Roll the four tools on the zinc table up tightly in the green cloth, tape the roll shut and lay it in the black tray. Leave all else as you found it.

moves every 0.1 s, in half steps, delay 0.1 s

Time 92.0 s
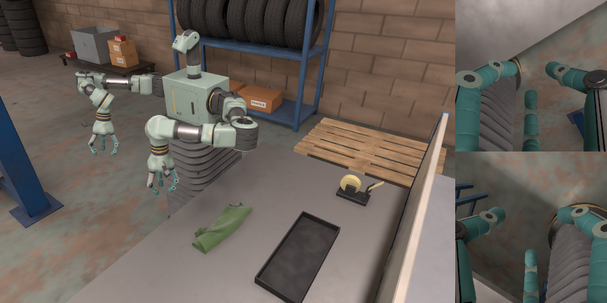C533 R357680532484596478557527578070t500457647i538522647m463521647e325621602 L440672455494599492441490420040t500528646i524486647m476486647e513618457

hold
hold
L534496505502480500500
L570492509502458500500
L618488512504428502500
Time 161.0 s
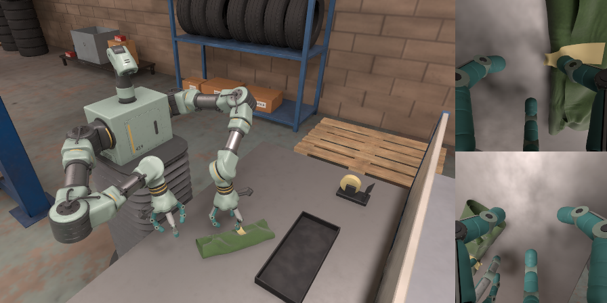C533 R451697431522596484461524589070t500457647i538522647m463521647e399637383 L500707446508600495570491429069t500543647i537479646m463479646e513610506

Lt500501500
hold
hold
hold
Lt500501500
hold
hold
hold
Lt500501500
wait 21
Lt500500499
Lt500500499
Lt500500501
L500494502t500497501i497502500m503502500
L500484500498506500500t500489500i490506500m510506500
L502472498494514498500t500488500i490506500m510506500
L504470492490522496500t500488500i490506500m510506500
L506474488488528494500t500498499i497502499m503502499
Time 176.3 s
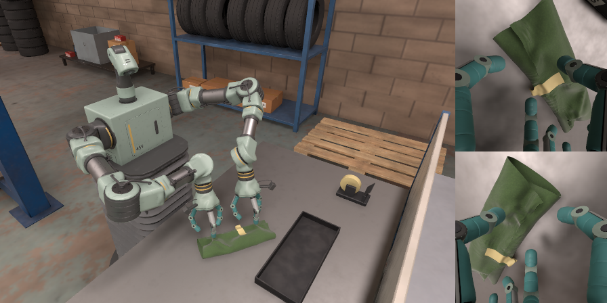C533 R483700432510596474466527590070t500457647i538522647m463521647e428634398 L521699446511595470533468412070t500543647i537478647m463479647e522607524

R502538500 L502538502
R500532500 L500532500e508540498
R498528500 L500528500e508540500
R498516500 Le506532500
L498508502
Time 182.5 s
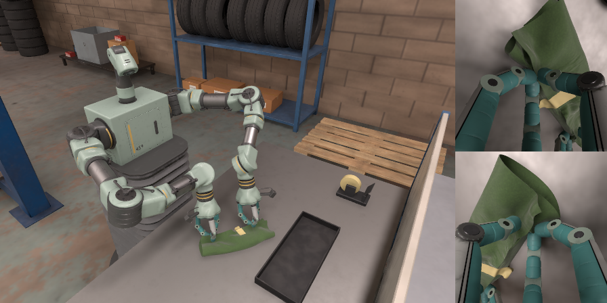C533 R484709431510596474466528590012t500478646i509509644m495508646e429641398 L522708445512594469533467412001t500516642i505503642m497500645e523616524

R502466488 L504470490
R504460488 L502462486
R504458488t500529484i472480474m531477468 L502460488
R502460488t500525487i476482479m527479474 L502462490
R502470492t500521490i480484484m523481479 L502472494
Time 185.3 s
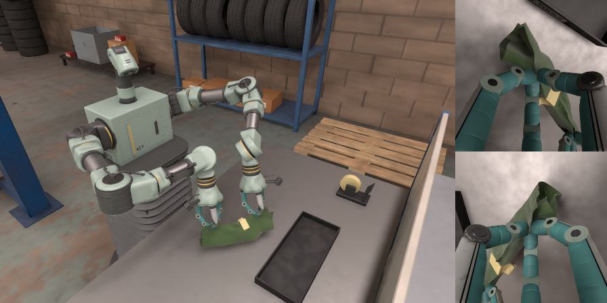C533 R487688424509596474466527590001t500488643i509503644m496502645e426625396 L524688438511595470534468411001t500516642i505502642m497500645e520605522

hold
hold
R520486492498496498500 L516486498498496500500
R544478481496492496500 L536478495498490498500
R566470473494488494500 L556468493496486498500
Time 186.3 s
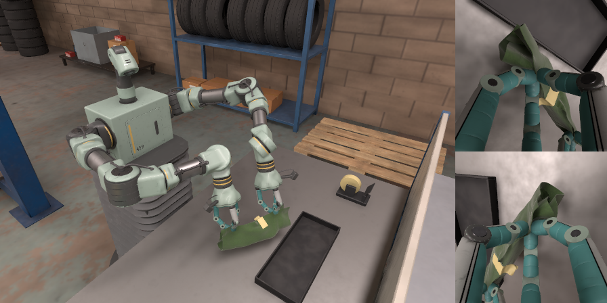C533 R504682416517594472458533584001t500488643i509503644m496502645e431623400 L540682435517593468545464418001t500516642i505502642m497500645e520606522

R597490458488470484500 L588492487492464494500
R599494456486468482500 L590496486490462494500
R599496456486468482500 L592496486490462494500
R597496456486468482500 L590498488490462492500
R597496456488468482500 L580504491492464492500
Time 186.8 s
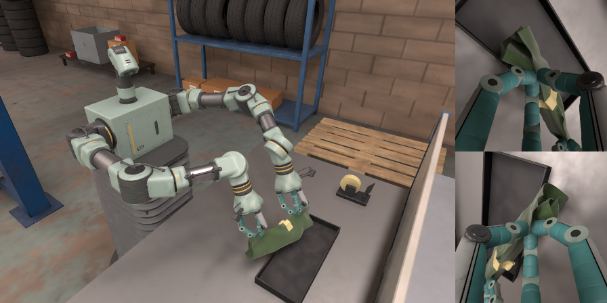C533 R526681407533589469445545571001t500488643i509503644m496502645e437625405 L560681432528591469563458435001t500516642i505503642m497500645e519611517

R595500454488468482500 L566514493492468494500
R587506459488470484500 L546524495
R573518465488474486500i469484472 L526534498
R550530477492482490500 L510538500
R526542488 L500542502500498498500
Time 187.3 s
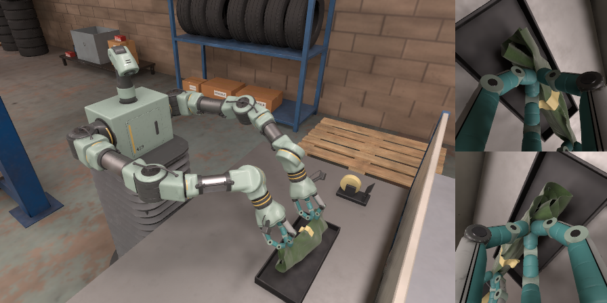C533 R546683398548583471437556554001t500488643i508503643m495502645e445632414 L572686430535589471572454448000t500516642i505503642m497500645e517619509

R508548496498496496500 L498542502498498496500
R500552500 L498540500
R500548498496500494500 L500536498494500492500
R502546496496500490500 L504534496492500492500
R504540494496500488500 L506532496492500492500
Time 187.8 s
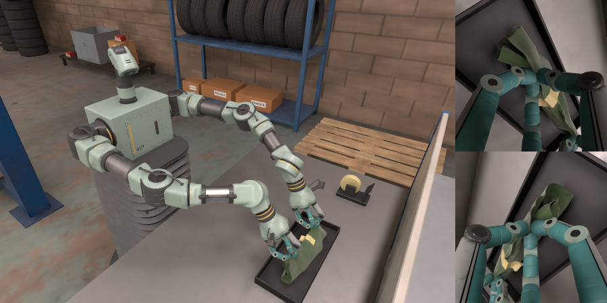C533 R549693397552581471437559551001t500488643i508503643m495502645e447639418 L573695429538587469571451449000t500516642i505503642m497500645e517626508

R506538492496500488500 L506532496494500494500
R508538492 L508530494
R508536492 L506528494
R506526496 L504520496
L498512500
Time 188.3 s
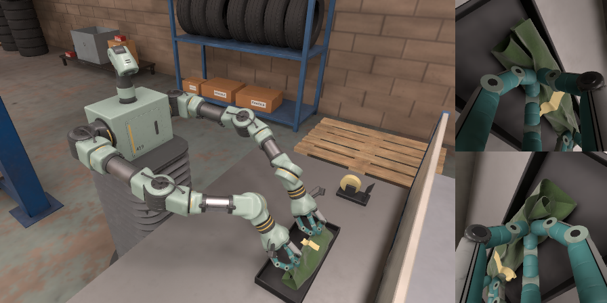C533 R551701395556577469441564549001t500488643i508502643m495502645e448646420 L576701428541585466569447451001t500516642i505503642m497500645e516632507

hold
hold
hold
hold
hold
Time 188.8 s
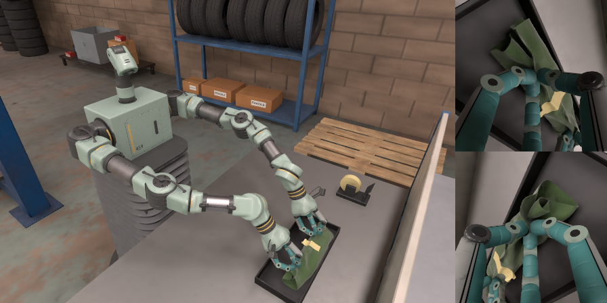C533 R552701395557576469441564549001t500488643i508502643m495501645e449647422 L576702427542584466569446451001t500516642i505503642m497501644e515634505

hold
hold
R494508502 L494504504i469514471
R496506502 L494498504t500484492i477509481m525512477
L494496504t500501500i500496497m500498495
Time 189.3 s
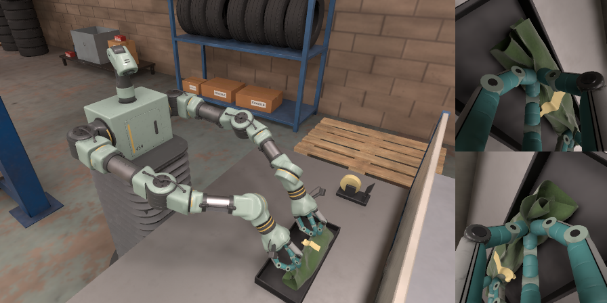C533 R552701394557576469441564549001t500488643i508502643m495501645e449647422 L576702427541584466569447451001t500516642i505503642m497500644e515634505

L496492502t500517504i522484504m477485502
L496488502t500521504i527481504m472482502
L494484502i523483504m475484503
L492488500500498500500t500507501i511491502m481487502
L492486498498496500500m490494501
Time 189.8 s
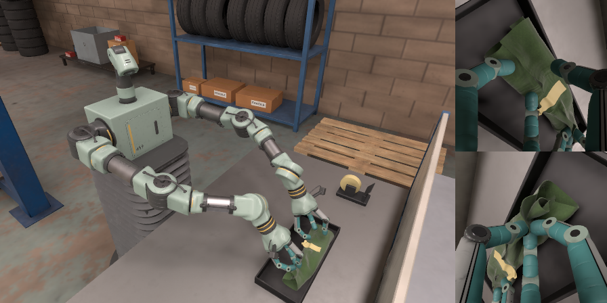C533 R552701394557576469441564549001t500488643i508502643m495501645e449647422 L576700427541585466569447451052t500536646i530484646m471483646e516632506

L490484496498494500500m499499500
R492506504 L488482494496494502500t500499500m503502500
L486482492496492502500
L484482490494492502500
L484482490496490500500
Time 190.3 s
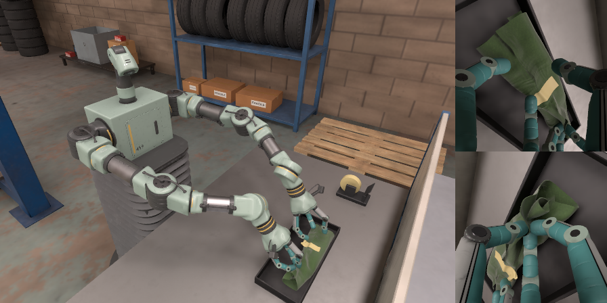C533 R552701394557576469441564549001t500488643i508502643m495501645e449647422 L574698426542585466572447455057t500536647i532482647m468481646e515630505

L484484490494490500500
L484488490496490500500
L484492490494492500500
L486494490496492500500
L488494492496492500500
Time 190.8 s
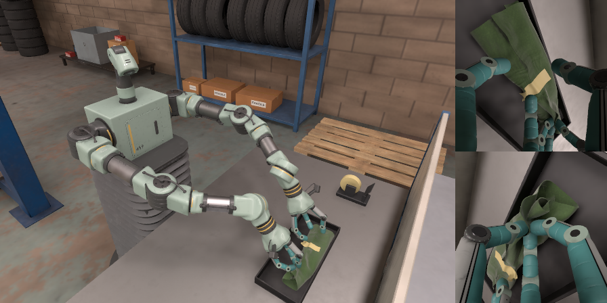C533 R552701394557576469441564549001t500488643i508502643m495501645e449647422 L572695423544583466575446462056t500536647i532482647m469482646e515628504

L490494496
L492494498498496500500
hold
hold
hold
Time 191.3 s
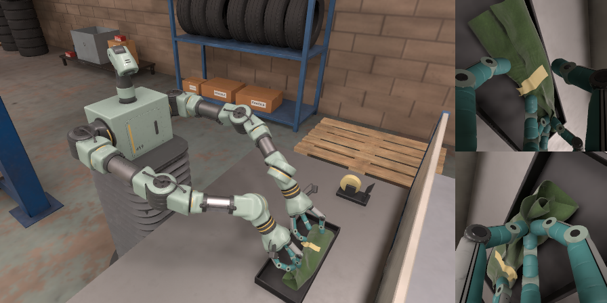C533 R552701394557576469441564549001t500488643i508502643m495501645e449647422 L570695422545583466576445466056t500536647i532482647m469482646e514627504

hold
hold
hold
L496498504
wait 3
L496508502
L496518502
L496526502
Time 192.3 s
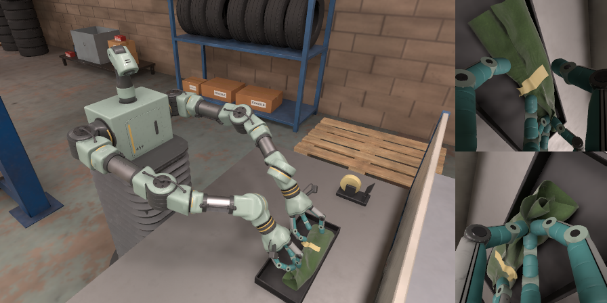C533 R552701394557576469441564549001t500488643i508502643m495501645e449647422 L570695422545583466576445466056t500536647i532482647m469482646e514627504

L498526500
L498522500
L500518500
L498510500
L498504502
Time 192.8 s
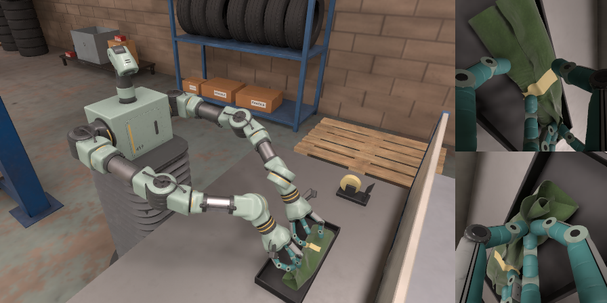C533 R552701394557576469441564549001t500488643i508502643m495501645e449647422 L570700422545583466576445466056t500536647i532482647m469482646e513631503

L492502504
L488504508
L490506508
L494508506
L496508504
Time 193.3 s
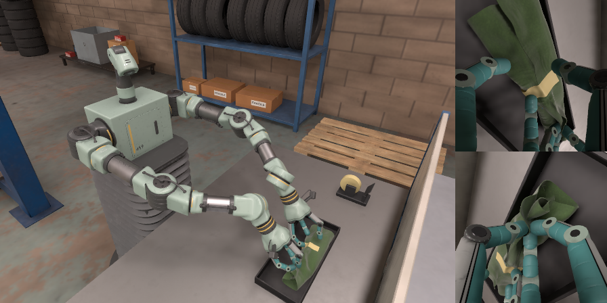C533 R552701394557576469441564549001t500488643i508502643m495501645e449647422 L570702422545583466576445466056t500536647i532482647m469482646e514631503

L494510504
L494510502
L498510502
L500506500
hold
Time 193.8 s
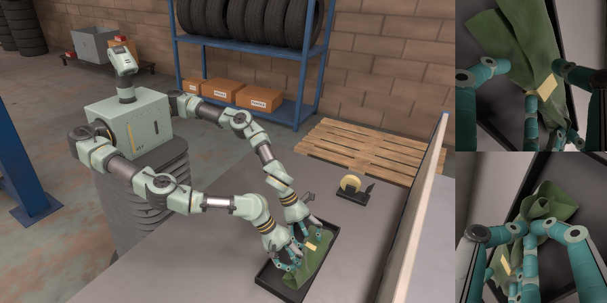C533 R552701394557576469441564549001t500488643i508502643m495501645e449647422 L569704423545583466576445466056t500536647i532482647m469482646e514632503

L492494504e498494496
L482488510
L480476514
L484466512
L492454508
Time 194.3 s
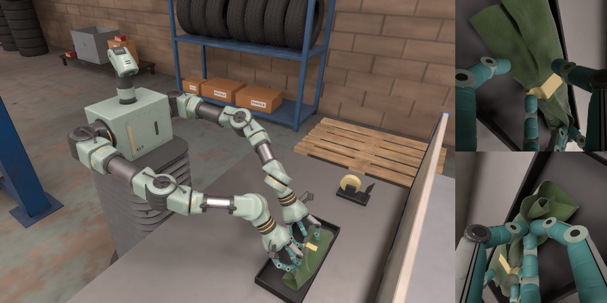C533 R552701394557576469441564549001t500488643i508502643m495501645e449647421 L568704424545583466576445466056t500536647i532482647m469482646e514629504

L494450504
L496460502
hold
hold
hold
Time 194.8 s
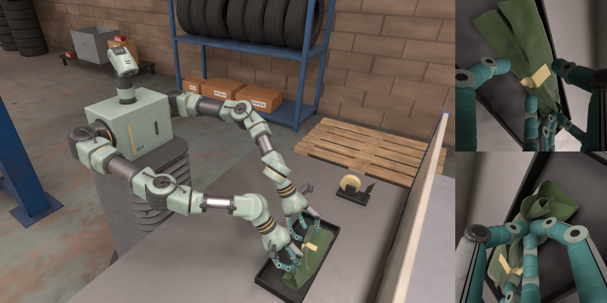C533 R552701394557576469441564549001t500488643i508502643m495501645e449647421 L567696424545583466576445466056t500536647i532482647m469482646e515623506

hold
L494514498502504500500
L492530496504508498500
L494544490506512496500
L498542486506512494500
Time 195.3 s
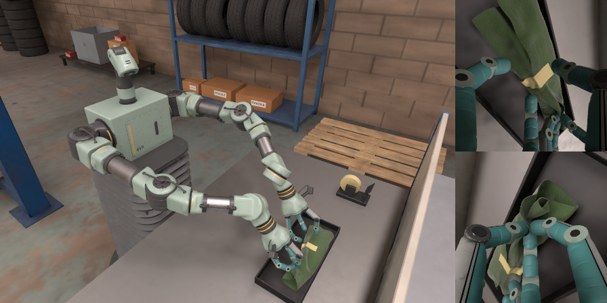C533 R552701394557576469441564549001t500488643i508502643m495501645e449647421 L567699424544583466575445463056t500536647i532482647m469482646e515625506

L506530484
L510516486
L512504490
L506500496
L500500506
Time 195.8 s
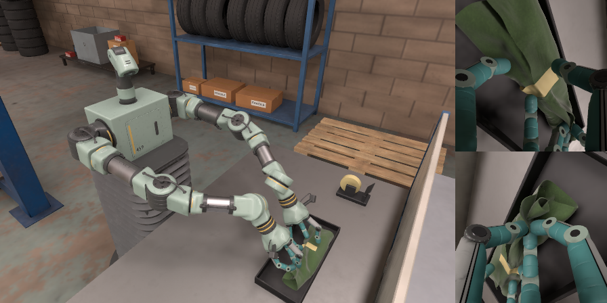C533 R552701394557576469441564549001t500488643i508502643m495501645e449647421 L569704420544583466572445459056t500536647i532482647m469482646e512632501

L492506516
L494508522
L500508522
L510504510
L514500498
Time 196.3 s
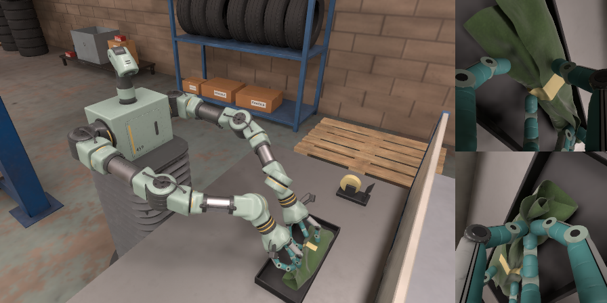C533 R552701394557576469441564549001t500488643i508502643m495501645e449647421 L569706423544583466572444459056t500536647i532482647m469482646e514632503

L512498494
L506496494
L502496498
L498494502m500502500
L488492508
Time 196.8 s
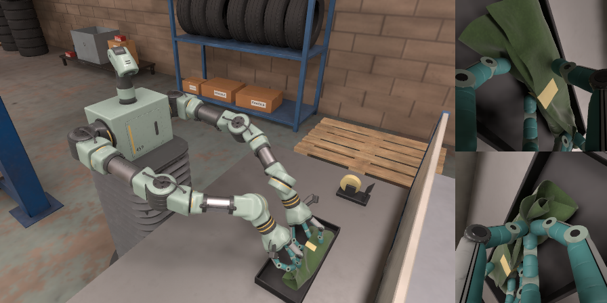C533 R552701394557576469441564549001t500488643i508502643m495501645e449647421 L571706422544583466572445459057t500536647i532482647m469480647e512635501

L480488514m500503500
L476476518m500503500
L480462520
L486446518m501500500
L492442514m500499500
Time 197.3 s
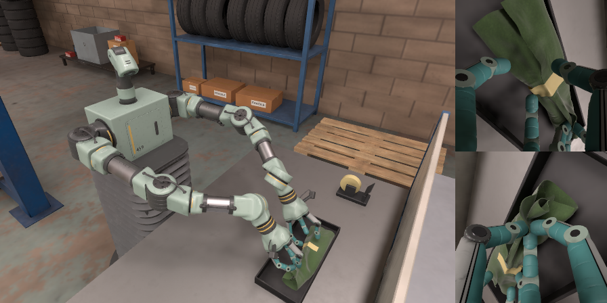C533 R552701394557576469441564549001t500488643i508502643m495501645e449647421 L569702425545583466572444459056t500536647i532482647m469483647e515629505

L496456510
hold
hold
hold
R494502504t500523485m534482466 L496486506
R494498504t500515491i479490483m524488479 L496474510
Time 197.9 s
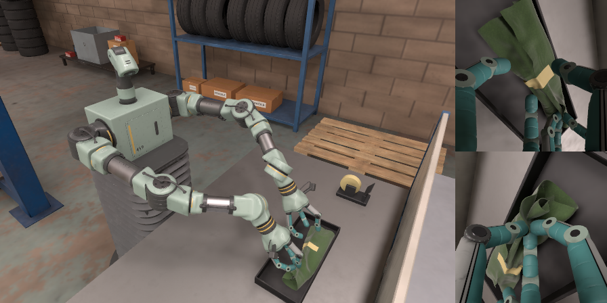C533 R552701394557576469441564549001t500488643i508502643m495501645e449647421 L568695426544583466572444459056t500536647i532482647m469482647e516622508

R494494504t500497499i499502497m500501495 L496460516
Rt500485503i515511503m482512501 L496456520
R494490502t500482504i518513504m479514502 L492452524
R494488502i520514505m481512503 L491454530
R492492502t500495501i517512504m488508502 L487454536e515470538
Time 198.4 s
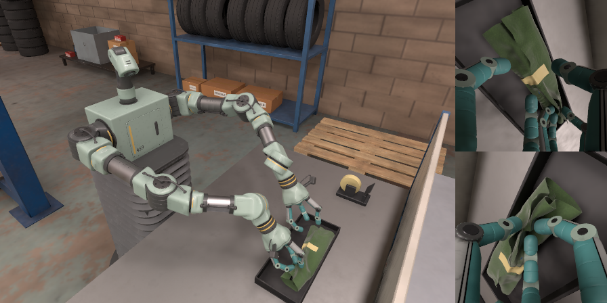C533 R552701395556577469441564549024t500475646i515507643m484509645e449646421 L568689429544583466572445459056t500536647i532482647m469482647e518616512

R492494502i514511503m497502500 L485456542e517470546
R494494502t500501500i511509503m500499500 L481458546
R494484502i500500501 L479458550
R492470504i494496499m501499500 L477458554
R488452504i493495499 L477456554
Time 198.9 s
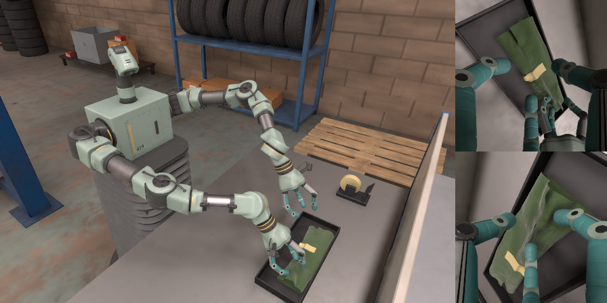C533 R552700395556577469440563550049t500471647i533520648m474515646e448645421 L565680437544583466572444459056t500536647i532482647m469482647e521608522

R484442506 L479458552
R478438508 L479460550
R462436515i499499500 L479460550
R444432517 L479460550
R422428525 L481464544
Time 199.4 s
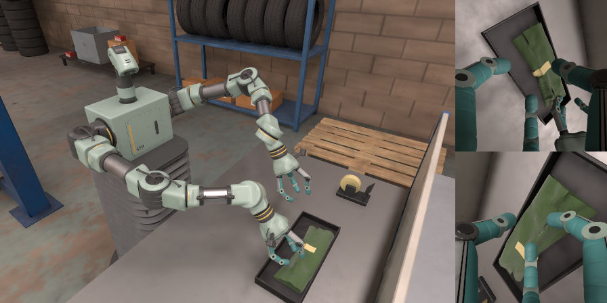C533 R549689396556577469441564549043t500471647i526515647m474514646e445639414 L562672448545583466572444459056t500536647i532482647m469482647e522599534

R406426530 L483470536
R397426534 L488480524e504500520
R397428532 L492488512
R408436530
R426448525
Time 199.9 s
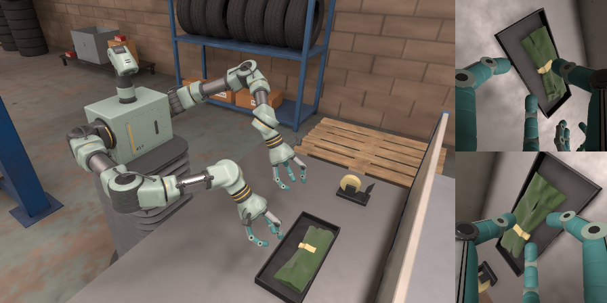C533 R531674402557576469441564549042t500471647i525515647m474514646e430628399 L559666455545583466572444459056t500536647i532482647m469482647e522595542

R452466517
hold
hold
hold
hold
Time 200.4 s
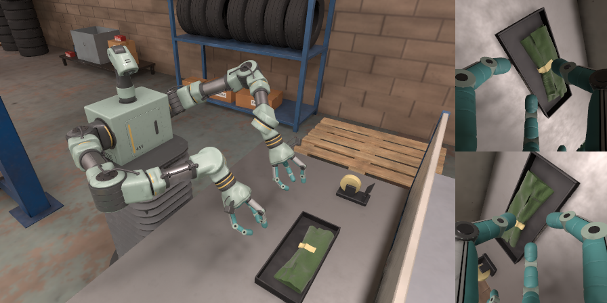C533 R522667405556577469441564549042t500471647i525515647m475514646e424622395 L559666455544583466572445459056t500536647i532482647m469482647e522596542

hold
hold
L498496500
L498496500
hold
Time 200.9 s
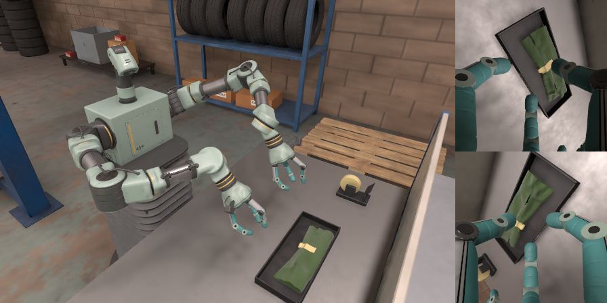C533 R522667405556577469441563549042t500471647i525515647m475514646e424622395 L559666455544583466572445459056t500536647i532482647m469482647e522596542

hold
hold
hold
hold
hold
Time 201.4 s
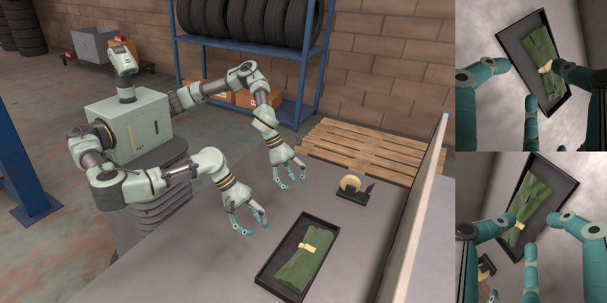C533 R522667405556577469441563549042t500471647i525515647m475514646e424622395 L559666455544583466572445459056t500536647i532482647m469482647e522596542

done
